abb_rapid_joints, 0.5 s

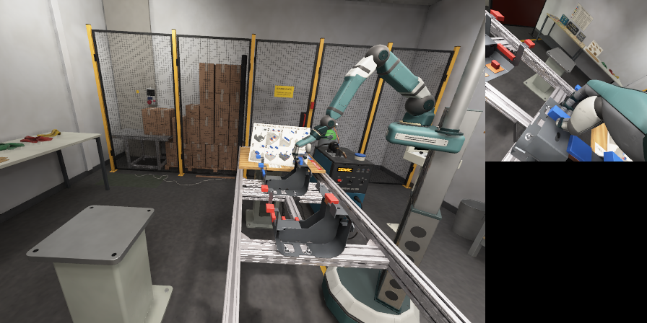R joints -40 48 110 -16 3, 484 372 175, 0 3 -100, 79 61 2, 8, tips 14 35 124, 20 59 125, 4 59 125. Torso joints 937. Base. Camera 101 1387 517, 57 -75 -34, -78 -62 5
MoveAbsJ [-39.6,48.1,109.7,-15.7,2.6], vmax, fine, tool0;
g_MoveTo 8.4;
Set_thumb [14.5,35.4,124.0];
Set_index [20.2,58.6,125.1];
Set_middle [4.1,59.1,125.0];
Set_torso [936.8];
Set_base [0.0,0.0,0.0];

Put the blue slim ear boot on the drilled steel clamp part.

MoveAbsJ [-39.5,49.4,109.0,-16.3,2.6], vmax, fine, tool0;
g_MoveTo 0.0;
Set_thumb [16.1,53.6,117.7];
Set_index [20.3,47.0,121.3];
Set_middle [4.0,52.9,122.3];
Set_base [0.2,0.0,0.0];
